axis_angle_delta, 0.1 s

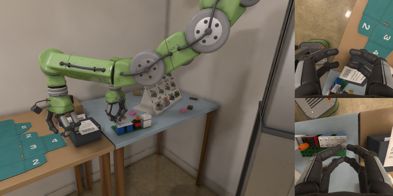R 525 98 78, 0 0 -100, 47 88 0, 9, tips 19 -12 146, 18 14 145, -18 5 146, -18 -5 145. L 541 367 122, -1 0 -100, 100 -4 -1, 23, tips 19 19 130, 18 -20 130, -18 -19 131, -18 19 131. Base. Camera 12 703 467, 46 -82 -34, -87 -50 3

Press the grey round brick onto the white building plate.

right position: 0.1 -0.1 -0.3; gripper: 0.0; thumb: 0.0 1.8 -0.9; index: 0.0 -2.6 -1.3; middle: 0.0 -2.6 -1.6; ring: 0.0 2.5 -1.5
left position: 0.0 0.0 0.0; gripper: 2.3; thumb: 0.0 0.0 0.0; index: 0.0 0.0 0.0; middle: 0.0 0.0 0.0; ring: 0.0 0.0 -0.1
base: 0.0 0.0 0.0
